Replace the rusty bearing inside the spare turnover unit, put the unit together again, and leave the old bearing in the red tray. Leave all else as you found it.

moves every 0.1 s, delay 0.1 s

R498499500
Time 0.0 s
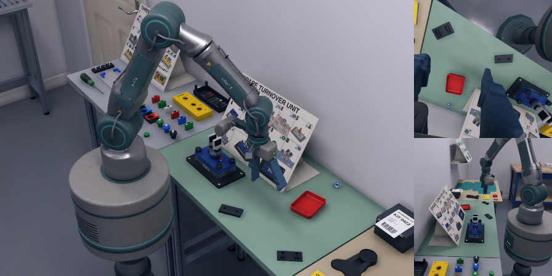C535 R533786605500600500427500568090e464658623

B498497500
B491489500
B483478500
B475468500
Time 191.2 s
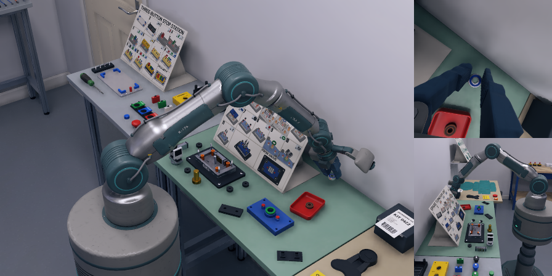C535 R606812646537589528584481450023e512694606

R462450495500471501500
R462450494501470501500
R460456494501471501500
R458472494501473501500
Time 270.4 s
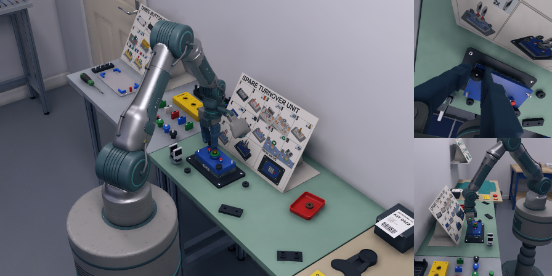C535 R499818695500600500555499416023e468679643

R493499499501560500500
R493499500501560500500
R494499501501560500500
R494499503501560500500
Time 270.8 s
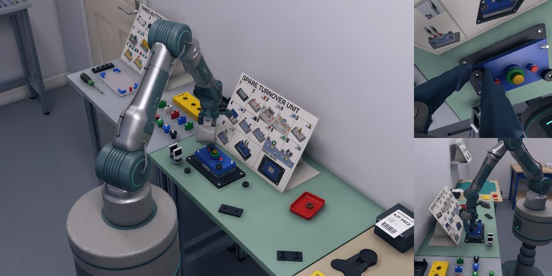C535 R496818694501600499469500405023e466679643

R495499504501560500500
R496499505501560500500
R498499506501560500500
R499499506501560499500
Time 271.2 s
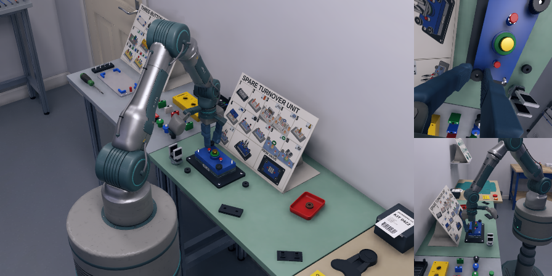C535 R494818696500600499406499465023e466680644

R501499506501559499500
R502499506501559499500
R503499505501556498500
R503499503501535498500
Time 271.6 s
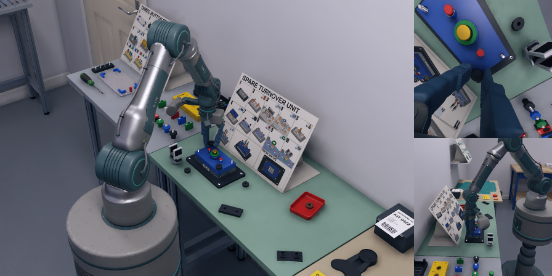C535 R494818699499600499414499551023e466681645

R502499501501512498500
hold
hold
R500499500500499499510
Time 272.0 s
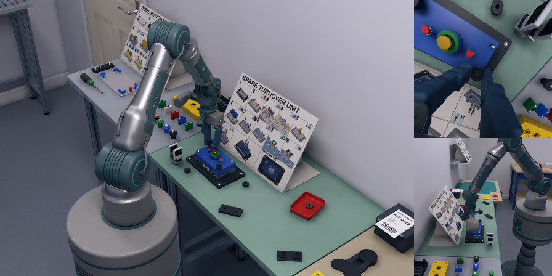C535 R495818699499600500426500568023e466680645

R499498500500495499505
R498497498500475499500
R496496495500452500500
R496495492500441500500
